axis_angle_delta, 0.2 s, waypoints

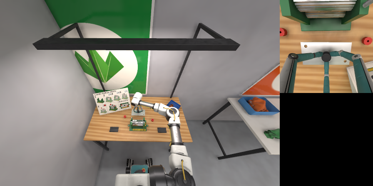R 647 6 90, 0 0 -100, 54 84 0, 23, tips 0 -18 198, 15 9 199, -15 10 198. Base. Camera 63 -6 1114, 65 -1 -76, -2 -100 0

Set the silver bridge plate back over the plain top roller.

position: -2.6 0.1 6.6; rotation: 0.11 0.12 0.99 0.5; gripper: 0.8; thumb: 0.0 2.1 -0.7; index: -2.7 -1.7 -1.3; middle: 2.6 -1.7 -1.2
base: 0.0 0.0 0.0
